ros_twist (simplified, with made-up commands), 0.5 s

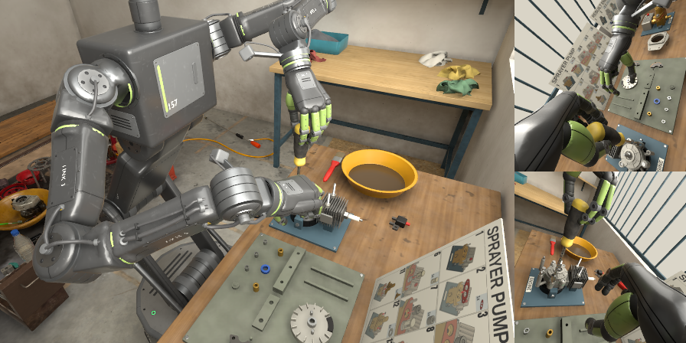R 477 -141 1013, -2 33 -94, 49 83 27, 46, tips 15 16 124, 23 77 125, 6 77 125, -10 40 66, -21 39 59. L 423 -3 1103, 0 1 -100, -77 63 0, 21, tips 14 -27 124, 21 -63 126, 4 -64 126, -12 -56 122, -28 -58 109. Base. Camera 651 -596 1476, -40 70 -60, 87 48 -2

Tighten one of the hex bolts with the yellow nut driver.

right_twist: {linear: {x: 0.001, y: 0.001, z: 0.000}, angular: {x: 0.00, y: 0.00, z: 0.00}}
right_gripper: {position: 0.046}
right_thumb: {thumb_x: 0.000, thumb_y: 0.000, thumb_z: 0.000}
right_index: {index_x: 0.000, index_y: 0.000, index_z: 0.000}
right_middle: {middle_x: 0.000, middle_y: 0.000, middle_z: 0.000}
right_ring: {ring_x: 0.000, ring_y: 0.000, ring_z: 0.000}
right_little: {little_x: 0.000, little_y: 0.000, little_z: 0.000}
left_twist: {linear: {x: 0.000, y: 0.000, z: 0.002}, angular: {x: -0.01, y: 0.00, z: -1.66}}
left_gripper: {position: 0.005}
left_thumb: {thumb_x: 0.002, thumb_y: -0.002, thumb_z: -0.001}
left_index: {index_x: 0.000, index_y: -0.006, index_z: 0.003}
left_middle: {middle_x: 0.000, middle_y: 0.002, middle_z: -0.003}
left_ring: {ring_x: 0.000, ring_y: 0.006, ring_z: -0.002}
left_little: {little_x: 0.000, little_y: 0.000, little_z: 0.000}
cmd_vel: {linear: {x: 0.000, y: 0.000}, angular: {z: 0.000}}
